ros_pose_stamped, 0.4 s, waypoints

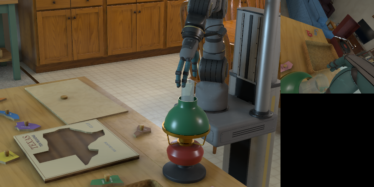R 410 327 310, -3 -1 -100, 84 54 -3, 81, tips 13 -10 103, 18 87 105, 4 89 106. Base. Camera 1151 1360 720, -46 -82 -34, -87 49 1
pose: {position: {x: 0.4103, y: 0.3271, z: 0.3098}, orientation: {x: -0.479, y: -0.878, z: 0.013, w: 0.009}}
gripper: {position: 0.0806}
thumb: {thumb_x: 0.0130, thumb_y: -0.0105, thumb_z: 0.1033}
index: {index_x: 0.0177, index_y: 0.0875, index_z: 0.1047}
middle: {middle_x: 0.0037, middle_y: 0.0888, middle_z: 0.1056}
base: {forward: 0.0000, left: 0.0000, turn_left: 0.000}

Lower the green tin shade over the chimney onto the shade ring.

pose: {position: {x: 0.4268, y: 0.2574, z: 0.3730}, orientation: {x: -0.479, y: -0.878, z: 0.013, w: 0.009}}
thumb: {thumb_x: 0.0132, thumb_y: -0.0111, thumb_z: 0.1034}
index: {index_x: 0.0177, index_y: 0.0895, index_z: 0.1036}
middle: {middle_x: 0.0038, middle_y: 0.0894, middle_z: 0.1055}
base: {forward: 0.0001, left: 0.0004, turn_left: 0.000}
